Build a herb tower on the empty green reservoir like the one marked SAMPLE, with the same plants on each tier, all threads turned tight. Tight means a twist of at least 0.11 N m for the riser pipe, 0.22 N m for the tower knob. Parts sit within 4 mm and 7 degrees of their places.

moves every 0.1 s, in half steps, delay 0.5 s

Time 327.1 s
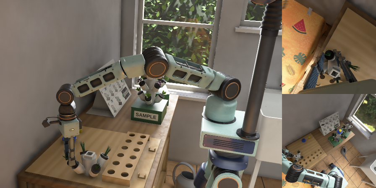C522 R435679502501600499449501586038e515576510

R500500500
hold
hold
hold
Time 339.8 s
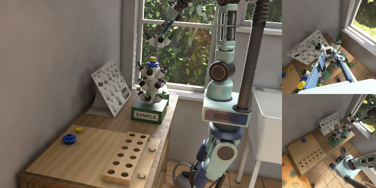C522 R537579719457582537565501576035e604517613

R502540506
R502544499503500501500
R500556500
R500564500
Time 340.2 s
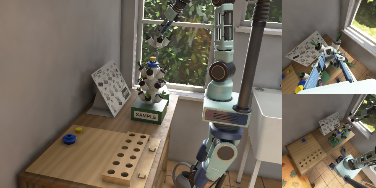C522 R535581725457583537566501575035e600518617

R502570499
R501572497
R501566497
R502554499
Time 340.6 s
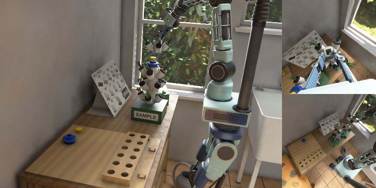C522 R535591727456582538566500575035e597519620

R502532499
hold
hold
hold
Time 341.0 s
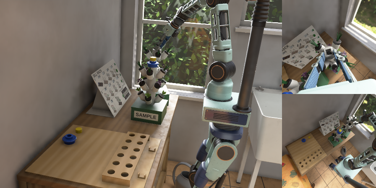C522 R535607727456582538566500576035e594520623

hold
hold
hold
R500502500
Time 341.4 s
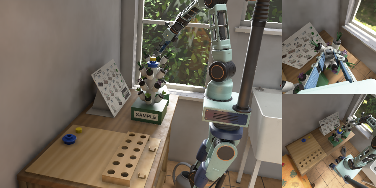C522 R535613727456582537566500575035e593521625

R498506501
R500508500
R500510500
R500510500
R500510500
R500508500
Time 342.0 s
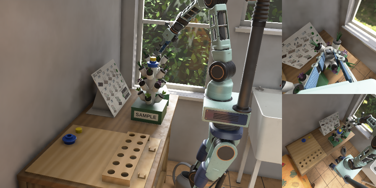C522 R535613727456582537566500576035e593521625

R502508499500500500500
R502506499
R500498500
hold
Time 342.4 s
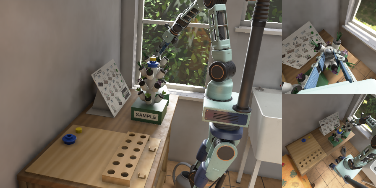C522 R535615727456582537566500575035e592521626

hold
hold
hold
hold
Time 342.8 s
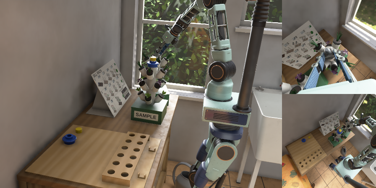C522 R535617727456582537566501575035e591521627

R500498500500500500518
R500500500
hold
hold
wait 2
